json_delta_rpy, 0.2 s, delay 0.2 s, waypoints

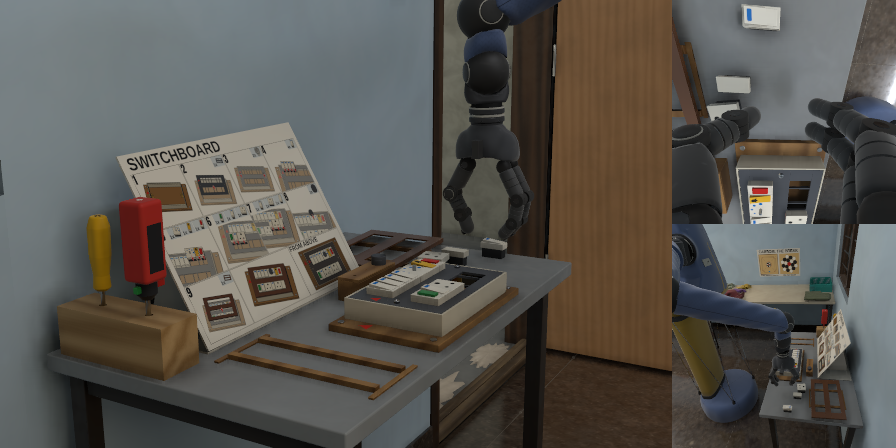R 632 -502 90, -3 1 -100, -100 8 3, 53, tips 0 -38 176, 15 37 178, -15 37 178. Camera 136 995 467, 46 -86 -23, -88 -47 -2

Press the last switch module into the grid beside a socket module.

{"arm": {"position": {"x": 19.1, "y": -87.2, "z": -8.1}, "rotation": {"roll": 0.3, "pitch": 2.9, "yaw": 0.7}, "thumb": {"thumb_x": 0.0, "thumb_y": 0.2, "thumb_z": 0.7}, "index": {"index_x": 0.0, "index_y": -1.1, "index_z": 0.0}, "middle": {"middle_x": 0.0, "middle_y": 0.1, "middle_z": -0.1}}}
